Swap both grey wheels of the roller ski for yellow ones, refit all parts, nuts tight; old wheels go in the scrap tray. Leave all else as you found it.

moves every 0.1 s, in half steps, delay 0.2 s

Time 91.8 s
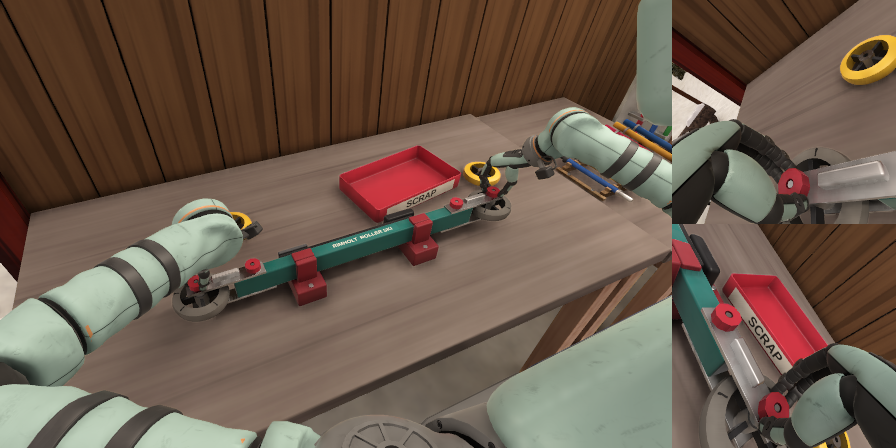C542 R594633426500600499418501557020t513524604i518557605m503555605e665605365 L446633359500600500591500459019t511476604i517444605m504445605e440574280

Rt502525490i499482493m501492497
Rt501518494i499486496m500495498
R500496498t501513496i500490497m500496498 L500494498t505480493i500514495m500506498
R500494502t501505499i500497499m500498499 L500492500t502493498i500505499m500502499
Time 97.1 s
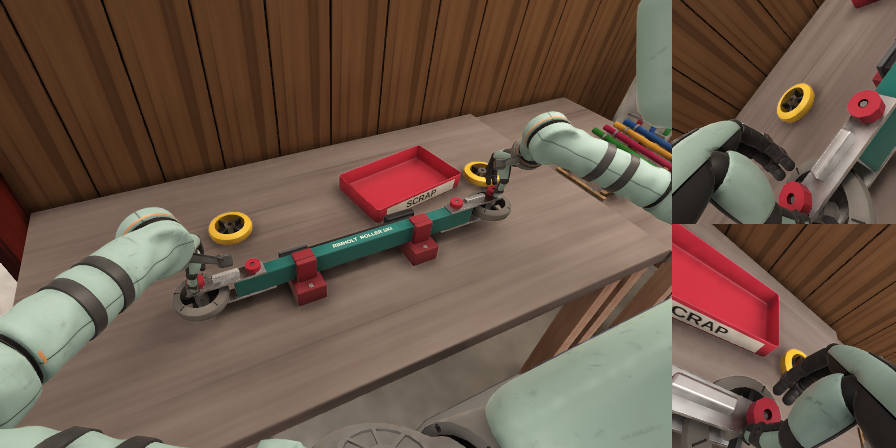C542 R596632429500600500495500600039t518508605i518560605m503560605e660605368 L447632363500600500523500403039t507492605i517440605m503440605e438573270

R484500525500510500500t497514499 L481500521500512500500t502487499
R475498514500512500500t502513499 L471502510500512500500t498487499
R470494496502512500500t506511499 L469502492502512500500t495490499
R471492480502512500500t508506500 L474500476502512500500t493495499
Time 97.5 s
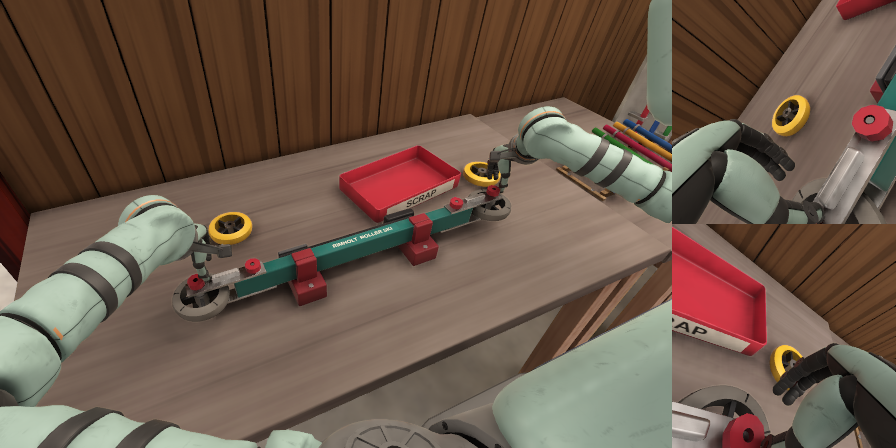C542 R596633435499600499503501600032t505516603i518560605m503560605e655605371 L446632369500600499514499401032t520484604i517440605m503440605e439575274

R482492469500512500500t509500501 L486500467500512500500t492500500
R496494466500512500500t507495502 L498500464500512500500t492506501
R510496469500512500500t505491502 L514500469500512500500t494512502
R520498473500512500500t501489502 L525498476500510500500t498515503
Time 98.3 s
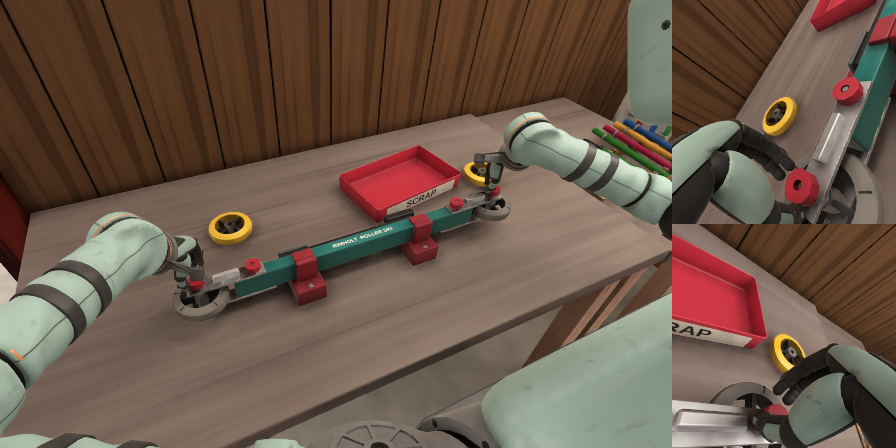C542 R593632426500600500519500598028t519520604i518560605m503560605e655607370 L445633360500600500499500400032t508484604i517440605m503440605e438572264

Rt498502500m500501501
Lt502496500
L500498498t501498500
hold
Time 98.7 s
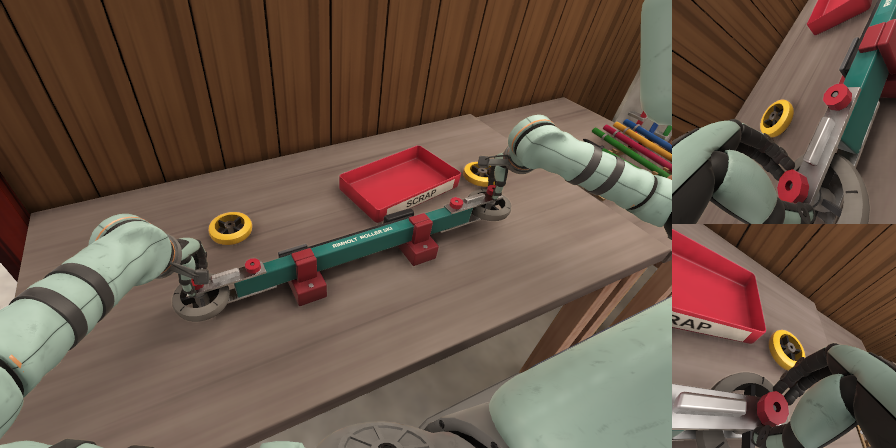C542 R594632426500600500519500598032t513517604i518560605m503560605e655607370 L446632359500600500499500400032t512484605i517440605m503440605e438572264

Rt500505500i500496500m500495500 Lt500495500i500505500m500504500
R502496498500498500500 L502496498500498502500
R502496498500494500500t500505500i500496500m500494500 L500496498500496500500t500495500i500505500m500504500
R502496498500492500500t500499500i500496500m500494500 L500496498500492500500i501500500m500504500
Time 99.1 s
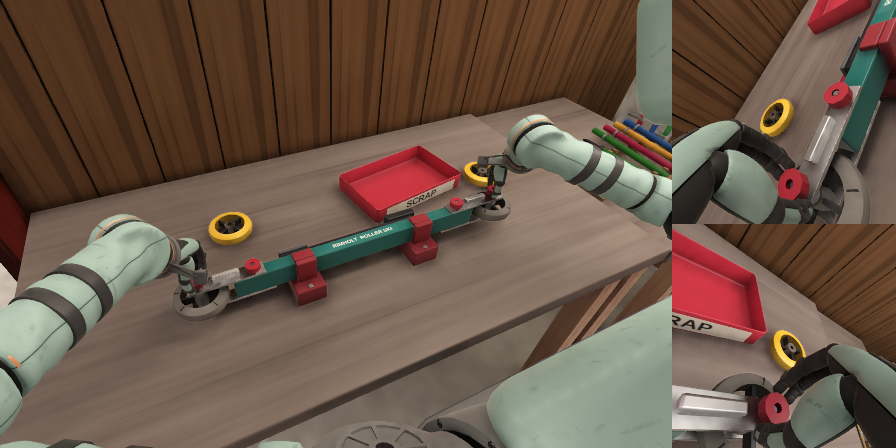C542 R594632426500600500519500598026t513520604i518559605m503558606e655607370 L446632359500600500499500400026t513480605i517442605m503441605e438572264

R500496498500490500500t500505499i500497499m500498499 L502496498500490500500t500500499m500505500
R500496498500488500500t500512497i500494498m500497498 L502496498500488500500t500498499i500502499m500499500
R502496496500468500500t501514496i500493498 L502498498500470500500t501490498i499507499m500501499
R502496496500432500500t500514496i500493498m501496498 L502498498500438500500t501484496i499510498m500504498
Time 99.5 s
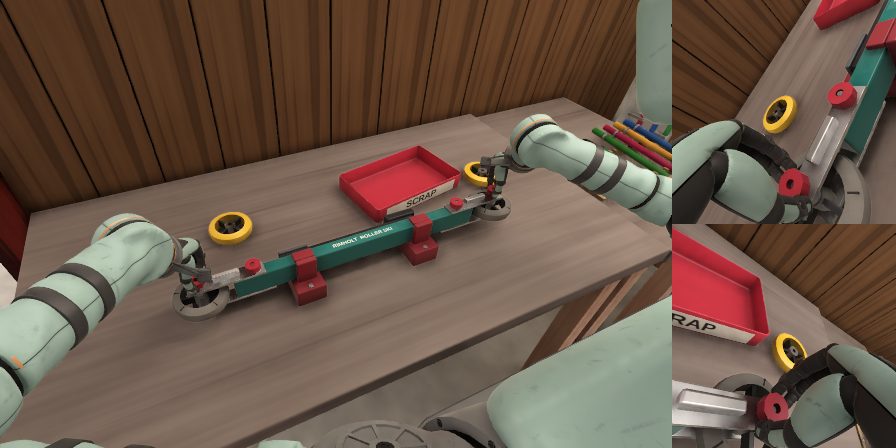C542 R593632426500600500512500599022t513521605i518556605m503555606e657606370 L446632359500600500506500400023t513479605i518442605m503444606e438571264

R502496498500408502500i499492498m501495498e542498473 L502496498500416502500
R502496498500402502500t500514497i499490498m501493498 L500496500500410502500i499510497m500505498
R502496498500400500500t500516495i499489497 L500496500500410500500t502485496i499511497m501506498
R502496500500400500500t500517495i500488497e500500500 L500494498500410500500t502483495i499512496m501507498e510506567
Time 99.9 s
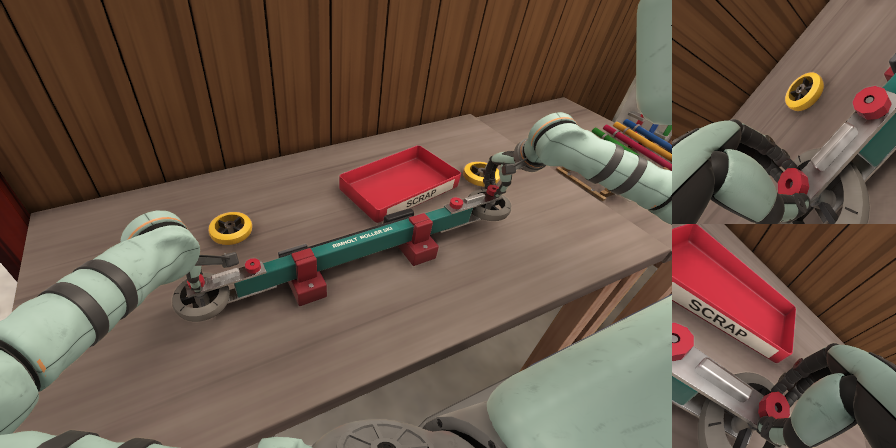C542 R594632425500600499460501591021t514523604i518556605m503556605e665605365 L446632359500600499552500414020t513476604i518444606m503443605e438573270

R502496500500400502500m500493497 L498492498500408500500t502485496i500511497m500506498
R502494498500400502500 L500492498500408502500t501484495i499512497m500507498
R502492498500400502500e450494537 L500490498500430502500t501482494i499512496
R502492498500400500500e437490544 L500490498500468502500
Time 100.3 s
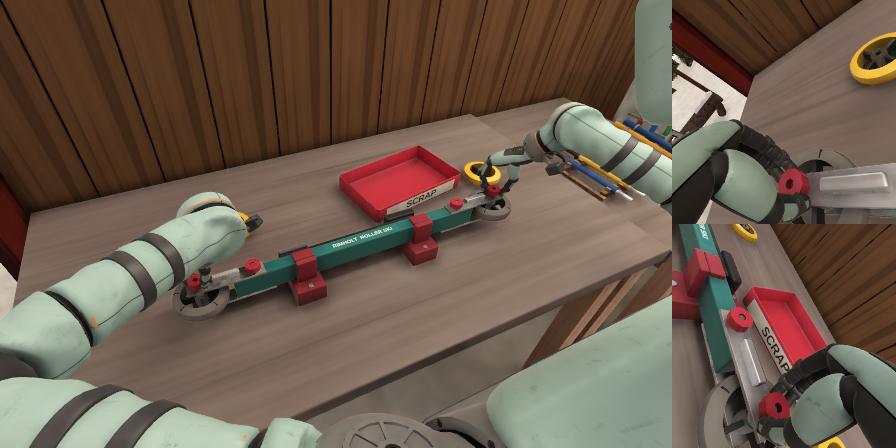C542 R594632426501600499408501538020t513523604i519556605m503555605e663604367 L446632359501600500595499467020t513477604i518444605m503444605e441574284

R500492496500424500500 L500492496
R500492496500464500500 Lm500507497
R502494498500490500500
hold
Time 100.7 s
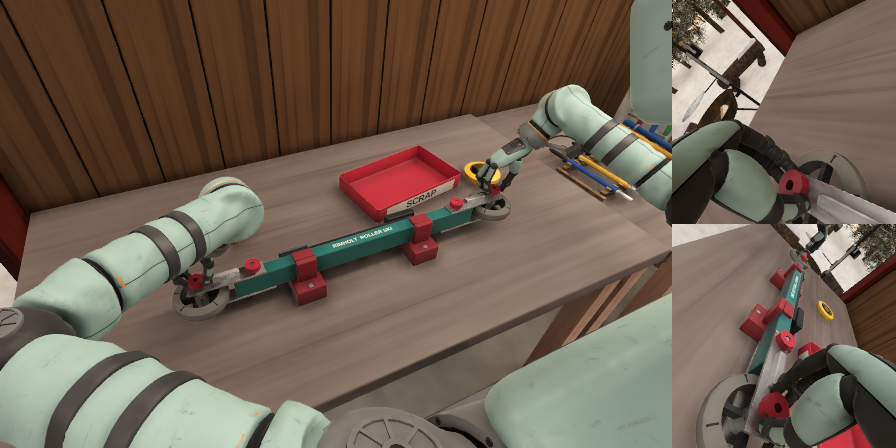C542 R594631426500600500403500477020t513523604i519555605m503555605e654602374 L446632360500600500599500489020t512477604i518445605m503444606e442573288

hold
R502494496 L500496498500502500500t501491498i500506499m500503499
R502490496 L496498502500508500500t499500500i500500501m501500500
R500486498 L493498510500520500500t500501500i500499500m500499500
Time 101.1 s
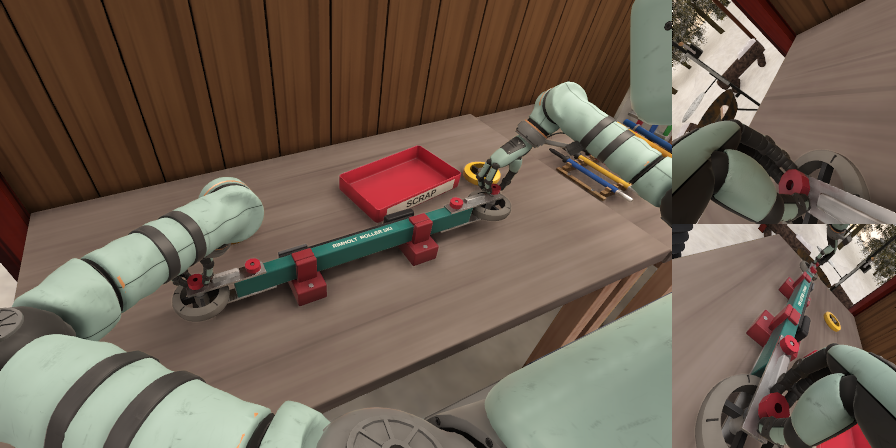C542 R594631426500600500403500476020t513523604i519555605m503555605e654602374 L446632360500600500599500489020t512477604i518445605m503444605e442574288

R500480498500504500500 L489500517500532500500t500501500i500498500m500498500
R508474494500522500500t502517494 L483500521500544500500t501500499i500497499m500497500
R519470487500544500500 L481500521502554500500t501499499i500496500m500496500
R544482471500558500500 L481500517502558500500t501497499i500496500m500496500
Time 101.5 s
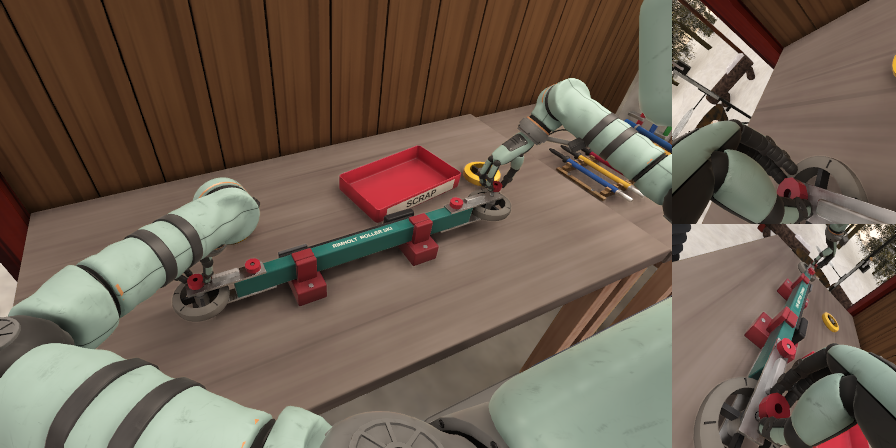C542 R594628425500600500402500479019t512524604i519555605m503555605e656600373 L444632362500600499596500471027t512483605i518444606m503443605e441575285

R567496458500564500500 L483500509500558500500
R577512451500568500500e595496414 L486500501502558500500t496499500
R577530451500572500500e582498409 L488500493502558500500
R567550456498572500500e565508412 L489500485502558500500t494503500
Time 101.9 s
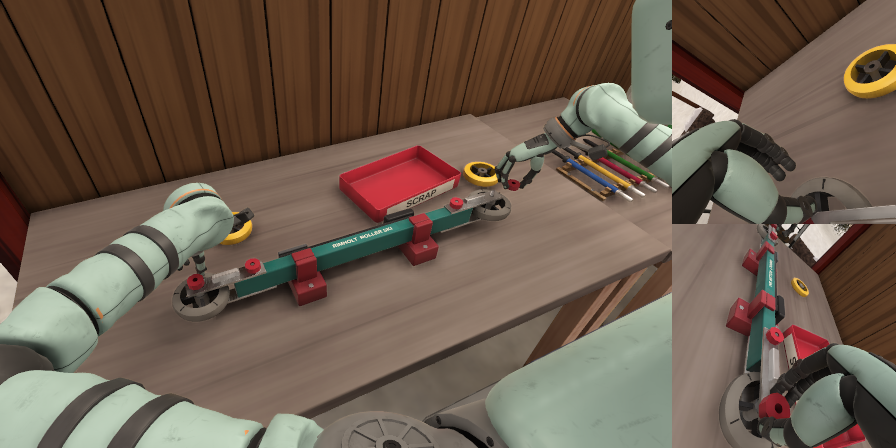C542 R606626419500600500403500525020t513523604i519555605m503555605e676599358 L441632367500600499575500434028t517480604i518440605m503439605e440576278

R554566465498570500500e541520425 L497502480500560500500t494506500
R537576476500568500500e520536441 L509502479500560498500t496509501
R525578484500566500500e499550458 L519500481502558498500t498509501
R513566491500562500500e486554475 L527498484502558500500t500506501
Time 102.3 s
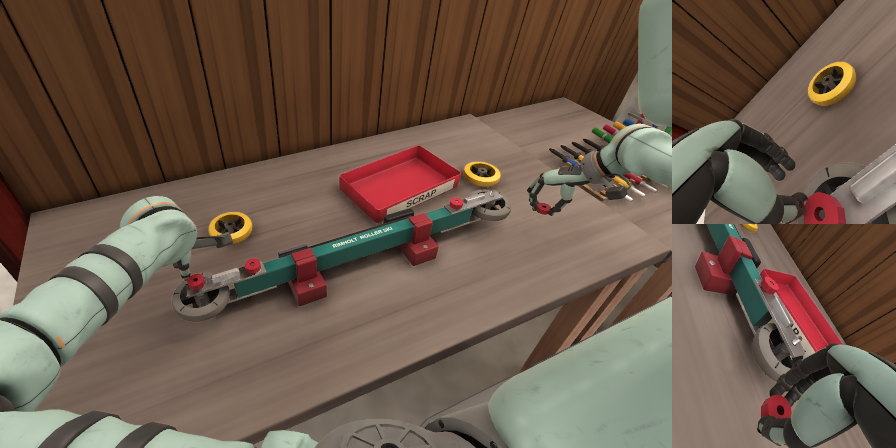C542 R619639411499600500430500571019t513524604i519554605m503556605e687603340 L439633364500600499540499408027t510478603i518439605m503439605e438574269

R506548496500552498500e477550487 L527496488502552500500t502502501
R502536498500532498500 L521496485500532500500t503499500
R500526498 L513494481t504497500
R500516498 L505494486t503497500
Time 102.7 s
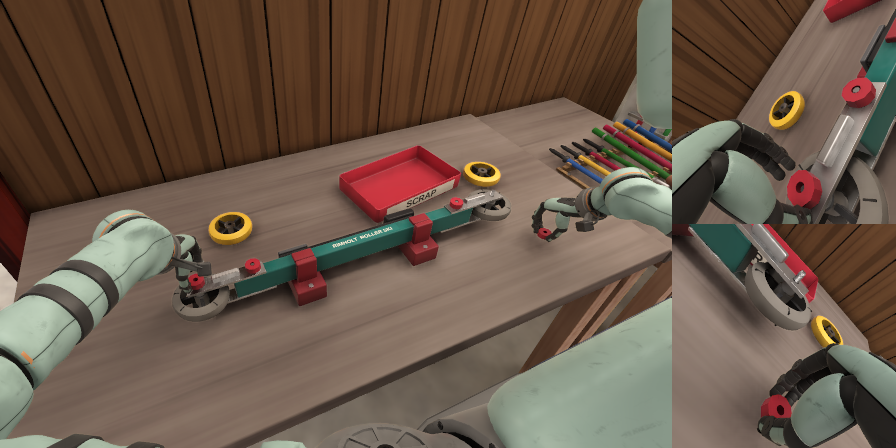C542 R622652409499600500466500594019t513524604i519554605m503556605e683613336 L445633361500600500501500400034t509486605i518439605m503439605e438573265

R500508498
R500504498
Lt500499500
Lm500501500
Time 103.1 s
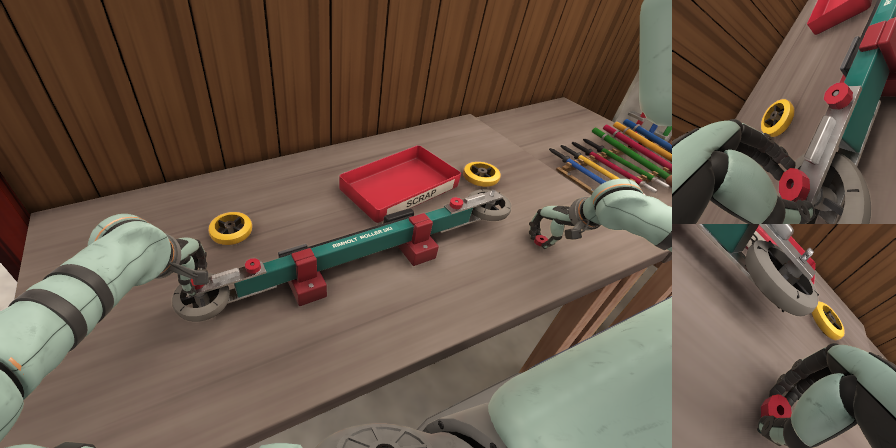C542 R622656409499600500468500595019t513524604i519554605m503556605e683615335 L446632359500600500499500400031t513483605i518439605m503439605e438572264

hold
Lt500497500i500503500m500503500
Lt500495500i500505500m500505500
L502496498500496500500t500495500i500505500m500505500
L502496500500494500500t500495500i500506500m500506500
L500496500500492500500t500499500i500502500m500501500
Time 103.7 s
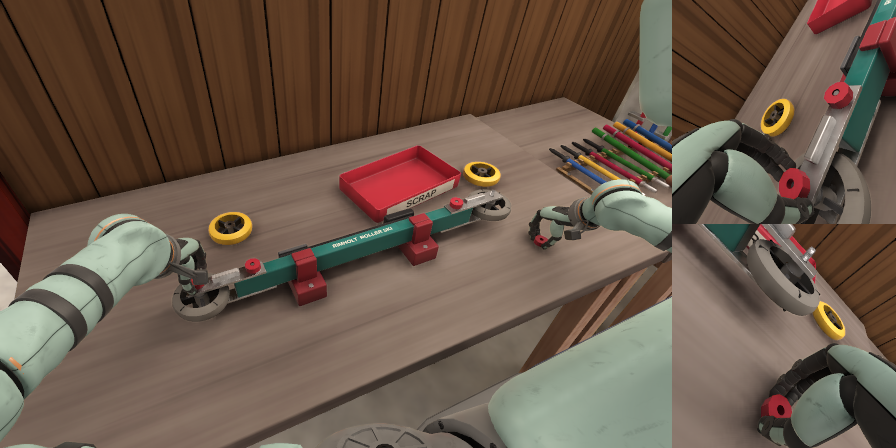C542 R622656409500600500468500595019t513524604i519554605m503556605e683615335 L446632359500600500499500400024t513479605i518442606m503443605e438572264

L500498498500488500500t501492498i499506498m501502499
L502498498500480500500t502484495i499510497m501504498
L502496498500448500500t502480493i499512495m501506497
L502496498500414500500t502482494
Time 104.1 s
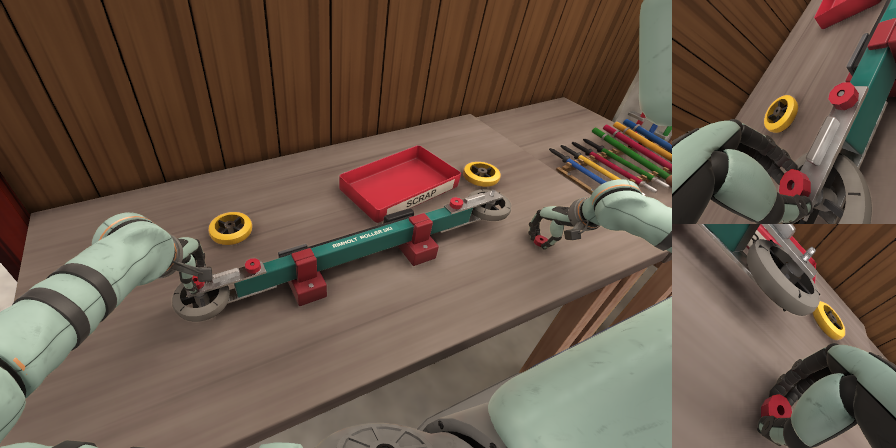C542 R622656409500600500468500595019t513524604i519554605m503556605e683615335 L446632359500600500508500400021t513478605i518444606m503444605e438572264

L502494500500398500500t502482494i499514495m500507497
L500492500500396502500m500507498
L500492500500432504500i500514496
L502494500500476502500
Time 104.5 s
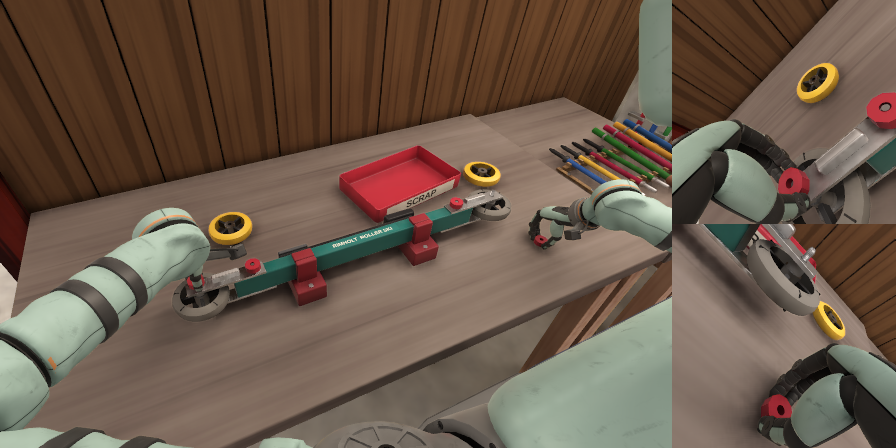C542 R622656409500600500468500595019t513524604i519554605m503556605e682615335 L446632359501600499566499425020t513476604i517444605m503445605e439574273

hold
hold
hold
hold
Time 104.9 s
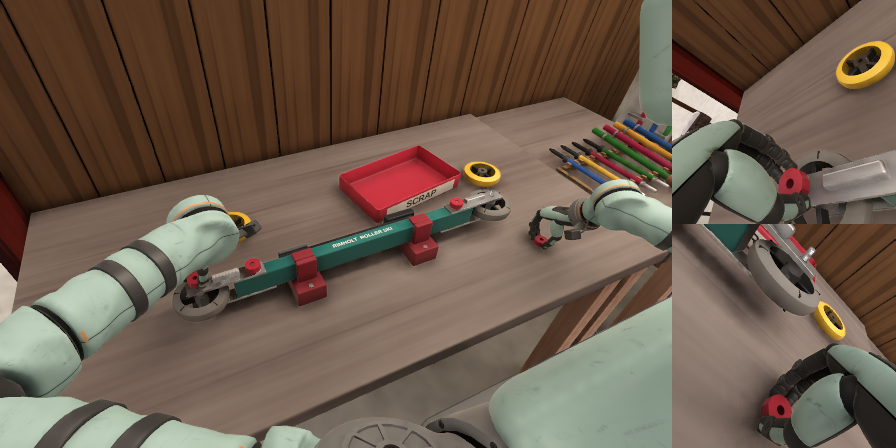C542 R622656409500600500468500595018t513524604i519554605m503556605e683615335 L446631359500600500580500440019t513476604i519444605m503445605e439575275

L500494498
L500492498
L502486498
L502482496
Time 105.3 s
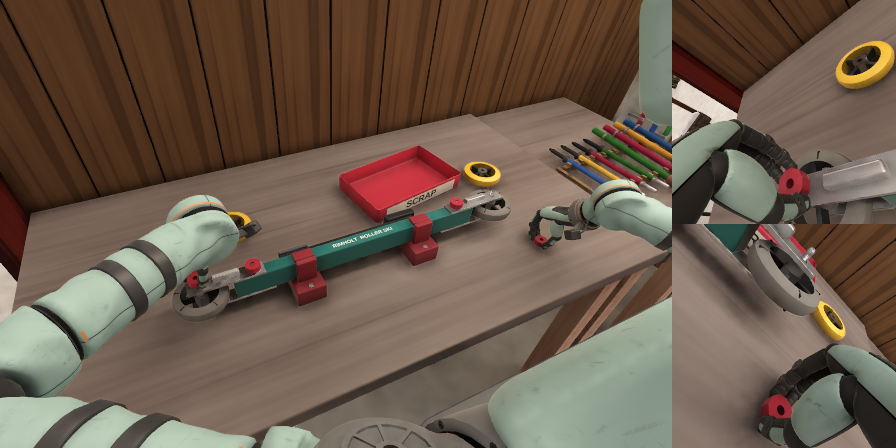C542 R622656409500600500468500595018t513524604i519554605m503556605e683615335 L446631359500600500580500440019t513477604i519444605m503445605e439574275

L499474490500506500500
L497470478500512500500
L491480448500516500500
L485496423500518500500
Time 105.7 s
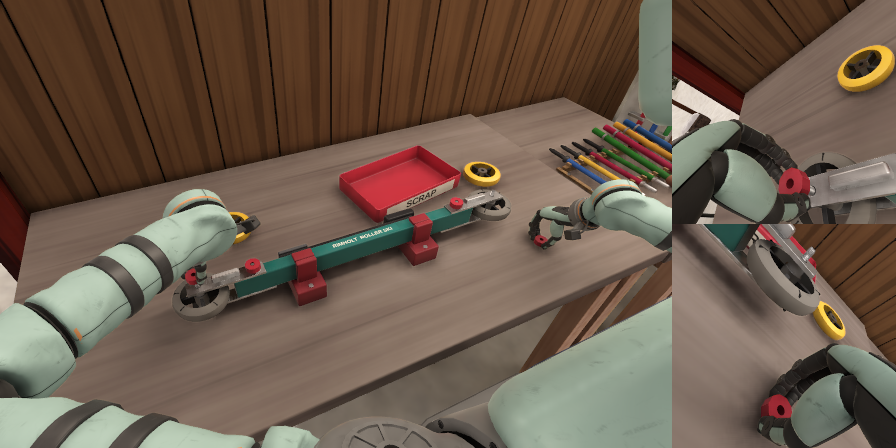C542 R622656409500600500468500595018t513524604i519554605m503556605e683615335 L445627358500600500578500437019t513477604i519444605m503445605e439571272

R502498498 L482514411500520500500
L482530411500520500500
L485550421500520498500
Rt501516495i498490496m501492497 L488566435500520498500
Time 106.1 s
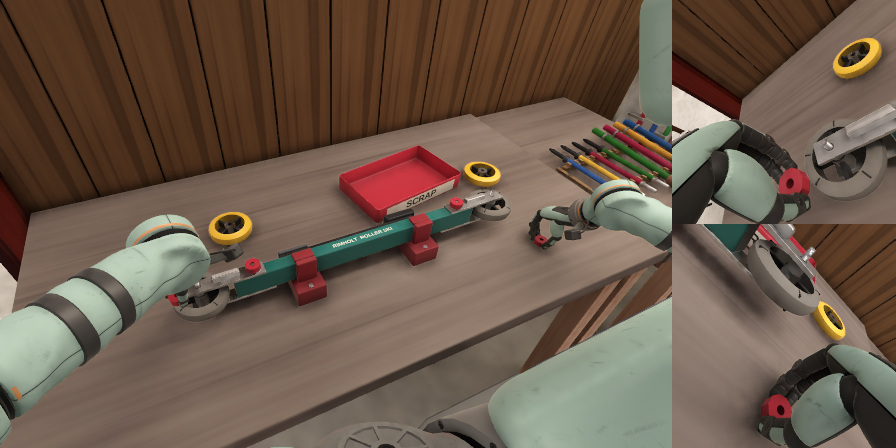C542 R622656409500600500468500595019t513524604i519554605m503556605e683615335 L442628341499600500568500427019t513477604i519444605m503445605e439564252

L491576454500520500500
L496578470500518500500
L499564484500516500500e496524504
L499548492500514500500e495520510
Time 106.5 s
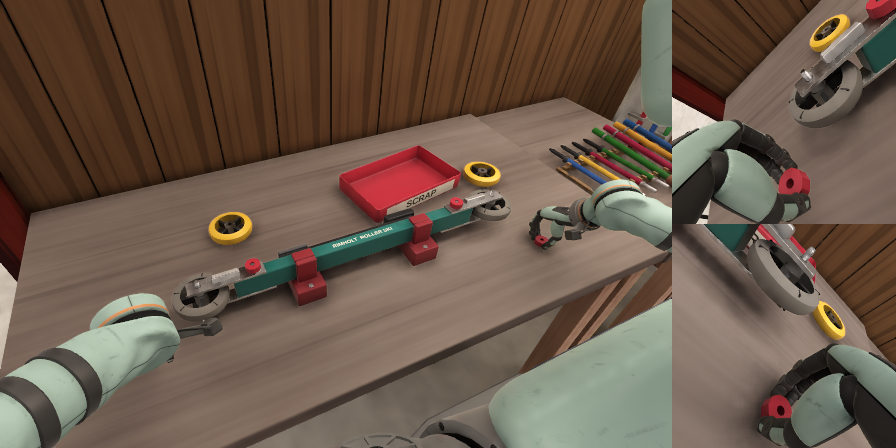C542 R622656409500600500468500595019t513524604i517554604m503556605e683615335 L439644329500600500556500417019t513477604i519444605m503445605e440565245

Ri500491497 L502532498500508500500
L502522498
L502518498
L500508500
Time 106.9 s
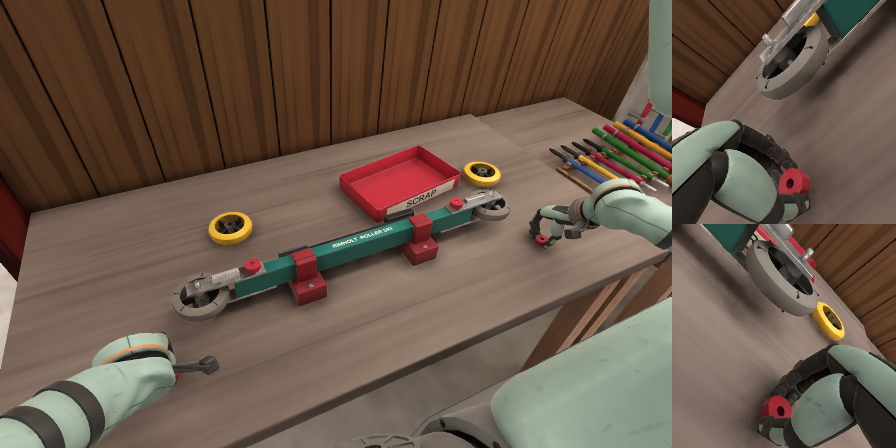C542 R622656409500600500468500595019t513524604i518553604m503555605e682614335 L439654327500600500549500413019t513477604i519444605m503445605e440569247

R500498500
hold
hold
Rt500509498i499496499m500496499 Lt501490498i499507499m500503499
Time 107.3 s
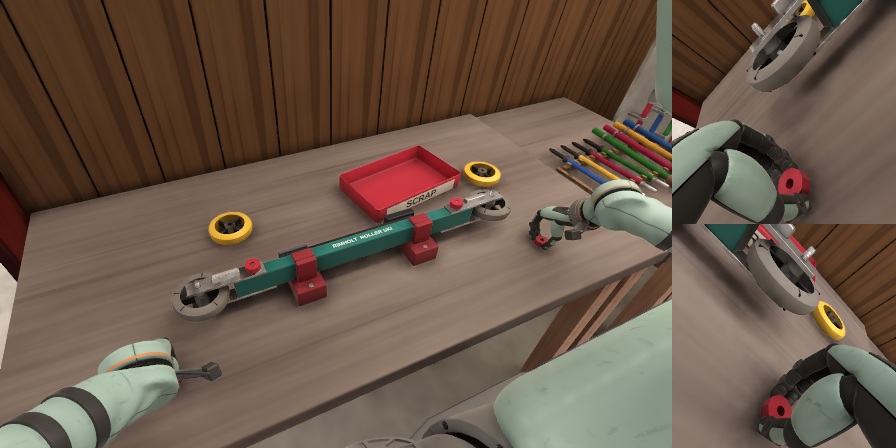C542 R622656409500600500468500595019t513524604i518553604m503555605e682614335 L439656327500600500549500413019t513477604i519444605m503446605e440570247

R500496498t500499500i500499500m500499500 L500498500t500499500i500500501m500501500
R500494498i500501500m500501500 L500496500t500501500i500499500m500499500
R500492500t500499500i500502500m500502500 L502496498t500501500i500498500m500498500
R500490500t500499500i500503500m500503500 L502492498t500501500i500498500m500497500
R502488498t500498500i500503500m500503500 L500486498t500502500i500497500m500497500
R502482498 L500480498t500503500m500497500
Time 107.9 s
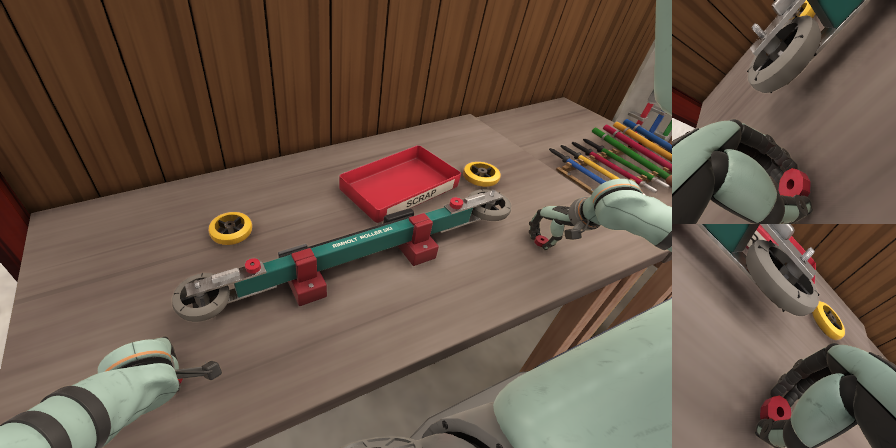C542 R622655409500600500468500595023t513521604i518556605m503557605e682614335 L439656328500600500549500413024t513479605i519442606m503444605e440569247

R502474498t500498500 L502472498500502500500m500497500
R498462498500506500500t500498500i500502500 L504460502500508500500
R494450498500514500500 L504448506500512500500i499500500
R480432501500518500500m500501500 L511432517500516500500
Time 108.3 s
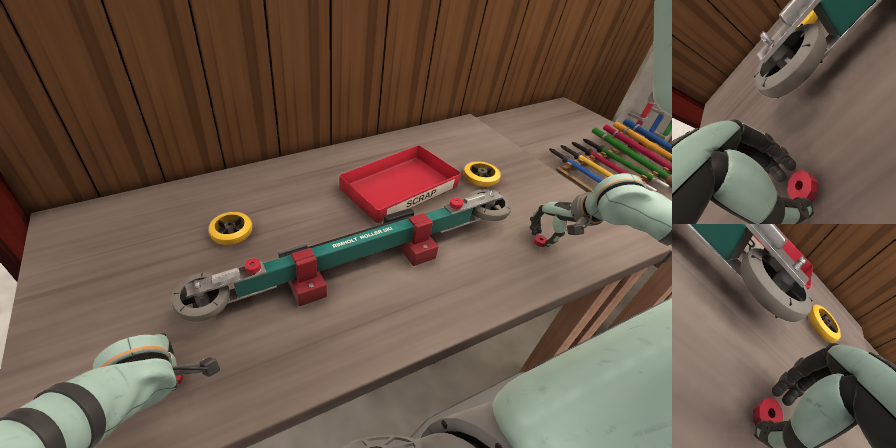C542 R622651409500600500468500595027t513519604i518558605m503560605e683611336 L439651328500600500548500412029t512482605i519440606m503440605e440565245

R460420505500518500500i500501500 L524420531500520500500
R440424506498520500500 L535426546500520500500
R424436509500522500500 L544438561500520500500
R412452510500522500500 L551452573500522498500
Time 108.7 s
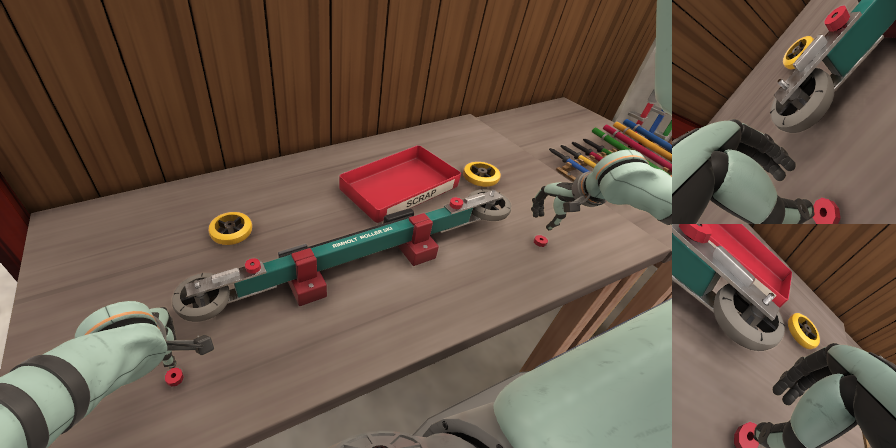C542 R615636410500600500481500598030t513518604i518560605m503561605e679606349 L443636333499600500536500407030t512482605i518440606m503439605e441560246

R404464510500522502500 L555464577500524498500
R402474510500522502500e399510575 L557476579500522500500
R402480508500520500500e392510565 L559482578502520500500
R402488508500520500500 L557488577502520500500
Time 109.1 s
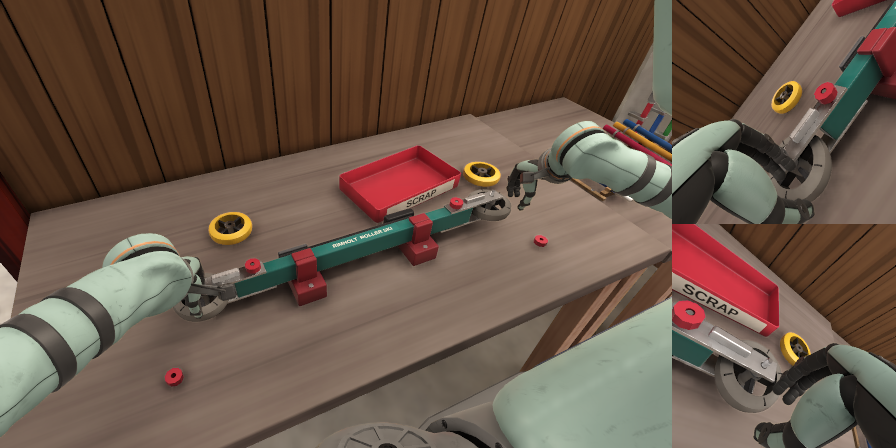C542 R595627413500600500498500600030t513518604i518560605m503561605e660606367 L454627350500600499519499402030t512482605i518440606m503439605e438565260

R408496508502520502500 L553496573502520500500e507524582
R434510504502518502500 L539512552502518500500
R462520500500514502500 L526522530502516500500
R484524497500508502500 L515526513
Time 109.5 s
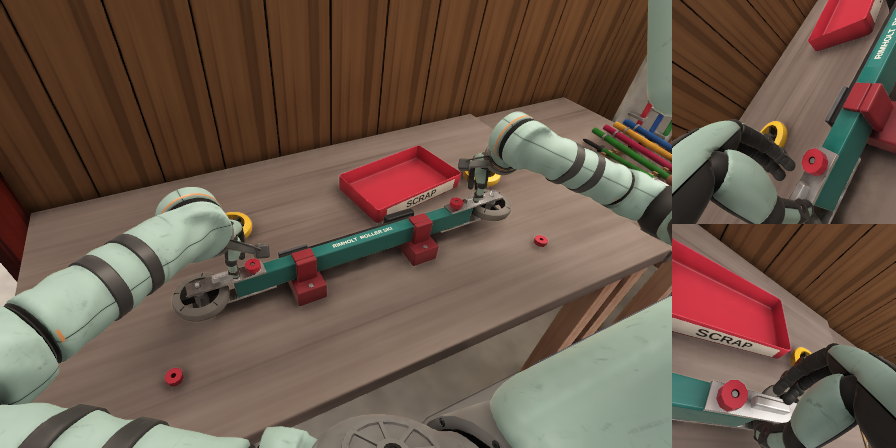C542 R574626415500600500514500599030t513518604i518560605m503561605e639606376 L466626366500600499504499400030t512482605i518440606m503439605e439571276

R496524496 L506522502
R502518498 L502516498
R504510498 L500510498
R502504498 L500504498
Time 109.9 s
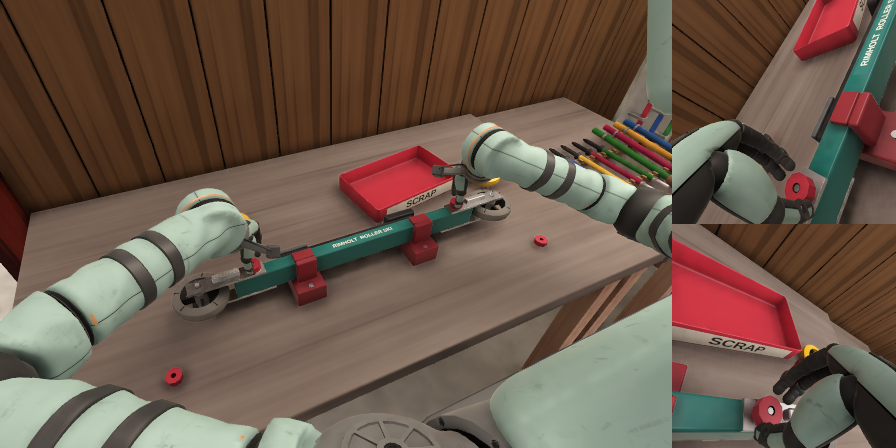C542 R570632415499600500519500598030t513518604i518560605m503561605e637609375 L468632369500600500499500400030t512482605i518440606m503439605e440575278

hold
hold
hold
R502496500500498500500t500504500i500496500m500495500 Lt500494500i500506500m500505500
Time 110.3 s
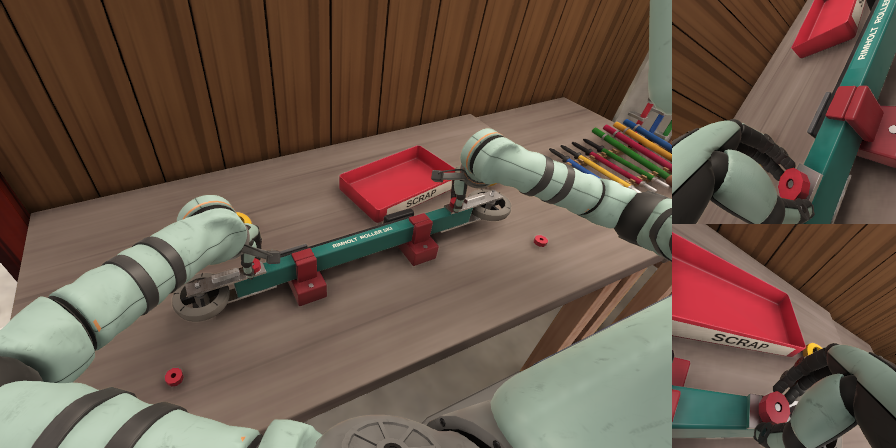C542 R571633415499600500519500598030t513518604i518560605m503561605e637609375 L468633369500600500499500400030t512482605i518440606m503439605e440575278

R502496500500496500500i500492500 L502496498500496500500
R502496500500494500500t500504500i500496501m500495500 L502496500500492500500t500494500i500507500m500505500
R502496498500492500500t500501500i500502500m500495500 L502498500500492500500t501500500i500501499m500505500
R502496496500488500500t500504499i500497499m500499499 L502498498500490500500t501493498i500506498m500502499
R502498498500482500500t501515496i499489497m501496498 L502498496500482502500t502481494i499513496m500504498
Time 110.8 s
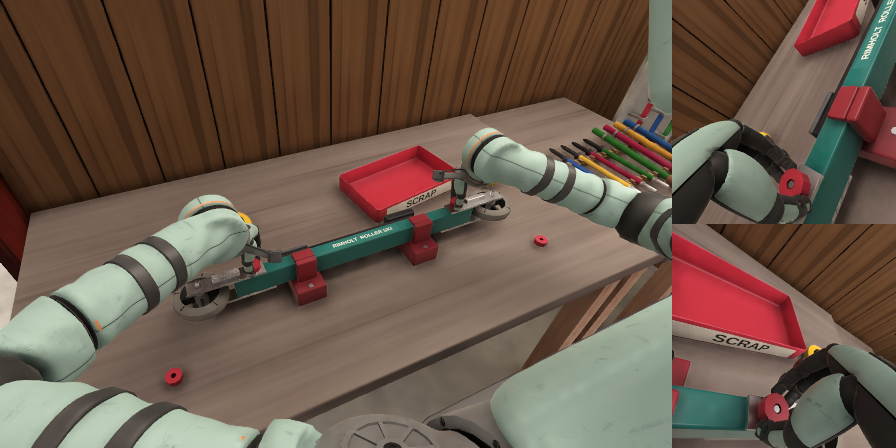C542 R571633415499600500515500599023t513521604i518557606m503556605e638609375 L468633369500600500503500400023t512479605i518443606m503444606e440575279

R502498498500452500500t502520494i499485496m501494498 L502496498500452500500t503477492i499516495m501505497
R502496496500420500500t501519494m501494498 L502496498500420500500t503479493
R502496498500408502500t501520493i499485495m500493497 L502496500500406502500t504478493i499517495m501506498
R502496498500412502500t502522492i499482494m500492497 L502496500500410502500t504476491i499519493m500507497
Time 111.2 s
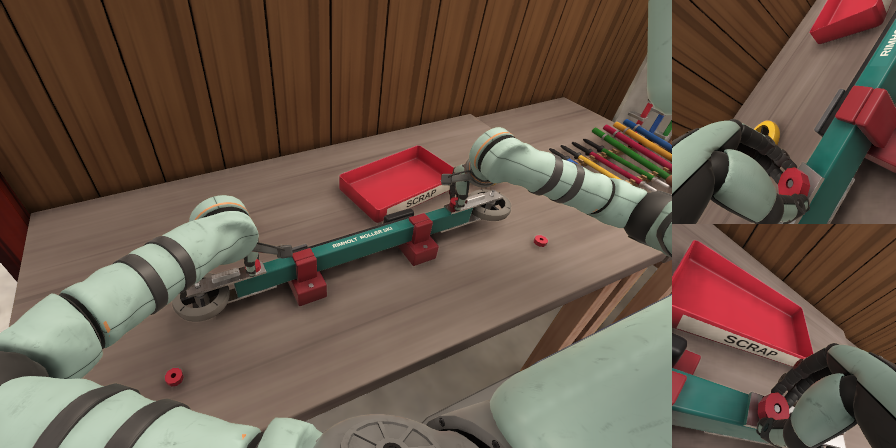C542 R571633415500600499487501599020t513523604i518556605m504555605e646608373 L468633369501600500530499405019t511476604i518444606m503445605e441577283

R502496498502444502500t502525490i499481493m500491496 L502496500500444500500t505473489i499520493m500508497
Rt503526490i500480493 Lt506472488i499521492m500509497
R500496498500496500500m501492497 Li499520492
Rt501520493i500485495m501494498 L500496498500500502500t507475490i499518493m500507497
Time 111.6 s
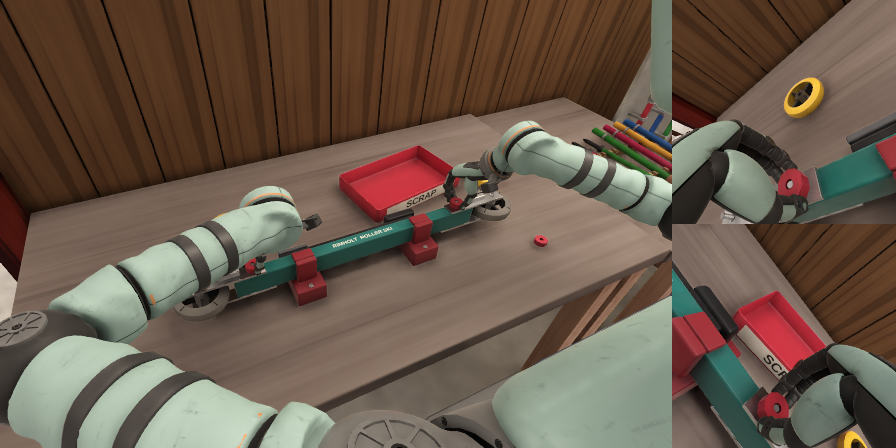C542 R571633415499600500440499580019t513524604i517556605m503554605e653606371 L468633370500600500573500432019t510476604i518445606m503445605e444578291

Rt501518493i498486495m501495498 Lt507480493i499515495m500505498
Rt501519494 L502496498500500500500
R500496498500494500500t502519494 L502496498500494500500t507476491i499517494m501506497
R502496496498454500500 L502496498500462500500t506474489i499519493m501507497
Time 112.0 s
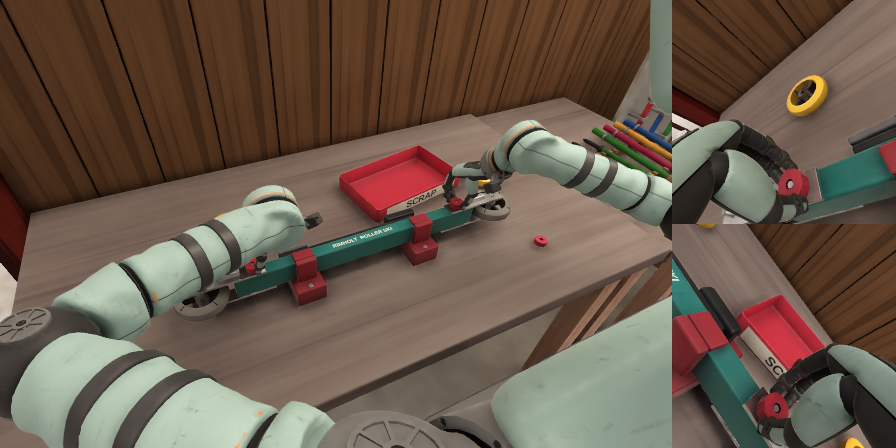C542 R571633415500600500440500580020t513523604i518555605m504554605e653606371 L468633369499600500573500432019t511477604i518445606m503446605e444578291

R502496498500420500500e508494499 L502496498500436498500t506472488
R502496498500440502500t503520493i500485495m500493497 L502496500500454500500t506471488i498520492m500507497
R502496498t503523491i500484494m500493497 L502496500500482502500i498521492m500508497
Rt502521493i500484495m500494498
